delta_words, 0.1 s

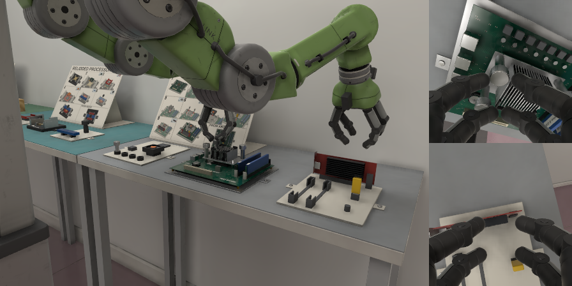R 338 172 741, 30 90 30, 71 0 -71, 30, tips 18 -23 147, 18 23 147, -18 23 147, -18 -23 147. L 7 228 950, -5 97 -25, 98 0 -21, 21, tips 19 18 147, 18 -19 147, -18 -9 143, -18 9 143. Base. Camera 1192, 0 25 97, 100 -1 0

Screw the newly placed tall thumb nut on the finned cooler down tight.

R right 0 open 1t500499500i500501500m500500500r500500500 L right 8 up 1 away 1 ccw 30 open 6t499502500i500497499m500491503r500509503 B500500500
